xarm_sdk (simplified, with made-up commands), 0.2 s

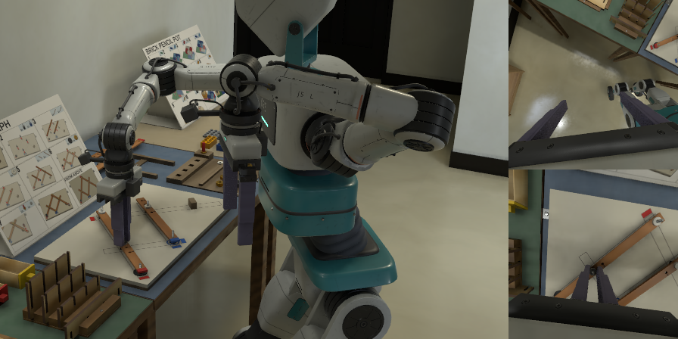R 462 -78 45, 0 -1 -100, -55 -83 1, 17. L 282 403 321, 0 0 -100, 0 -100 0, 128. Base. Camera 530 1625 942, -20 -90 -39, -98 20 4
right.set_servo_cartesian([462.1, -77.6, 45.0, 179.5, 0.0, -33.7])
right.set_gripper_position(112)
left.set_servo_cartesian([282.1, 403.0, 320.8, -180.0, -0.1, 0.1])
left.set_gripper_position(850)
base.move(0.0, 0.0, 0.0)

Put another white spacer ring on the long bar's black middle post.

right.set_gripper_position(198)
left.set_servo_cartesian([282.3, 403.0, 320.8, -180.0, -0.1, 0.1])
base.move(-0.1, 0.0, 0.0)
